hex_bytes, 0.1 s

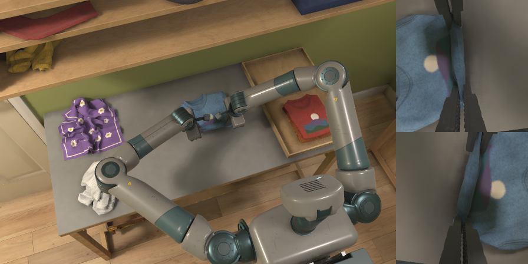R 127 1352 809, -11 97 23, -30 -25 92, 4. L -2 1355 772, 26 91 33, 29 25 -92, 7. Base. Camera 2191, -1 87 49, 100 1 0

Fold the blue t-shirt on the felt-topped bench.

800800800800800800F828017FF8007F37F57FEFFF800800800
